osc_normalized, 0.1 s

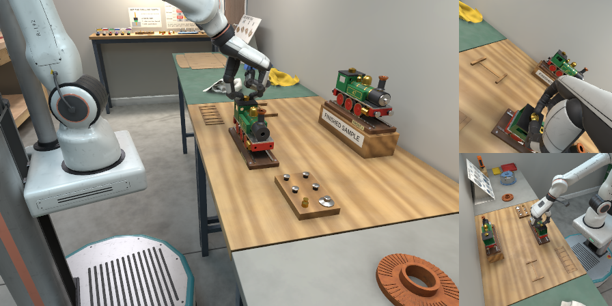R 506 -96 975, -1 0 -100, 98 -18 -1, 6, tips 24 46 154, 25 84 157, 9 64 89, -15 60 80, -31 59 72. Base. Camera 89 -829 1260, 39 79 -48, 90 -44 1

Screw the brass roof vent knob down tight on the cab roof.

[-0.002, 0.001, 0.000, -0.002, -0.002, -0.099, 1.00, 0.000, 0.000, 0.000, 0.000, 0.000, 0.000, 0.000, 0.000, 0.000, 0.000, 0.000, 0.000, 0.000, 0.000, 0.000, 0.000, 0.000, 0.000]
